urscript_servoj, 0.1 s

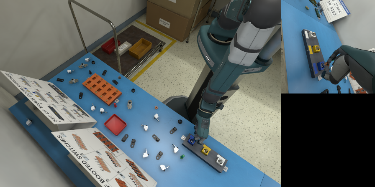R joints -63 50 129 -39 -15, 257 407 73, 17 -1 -98, 25 97 4, 5, tips 18 32 106, 18 60 108, 7 44 67. Torso joints 857. Base. Camera 579 613 870, -10 -52 -85, -99 15 2
servoj([-1.1069, 0.8713, 2.2473, -0.6766, -0.2668])
rq_move(243)
set_thumb([0.018, 0.032, 0.106])
set_index([0.018, 0.060, 0.108])
set_middle([0.007, 0.044, 0.067])
set_torso([0.857])
set_base([0.000, 0.000, 0.0000])

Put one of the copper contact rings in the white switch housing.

servoj([-1.2289, 0.8816, 2.1346, -0.5738, -0.2628])
rq_move(255)
set_thumb([0.018, 0.035, 0.105])
set_index([0.019, 0.055, 0.106])
set_middle([0.007, 0.044, 0.066])
set_base([0.000, 0.000, 0.0006])
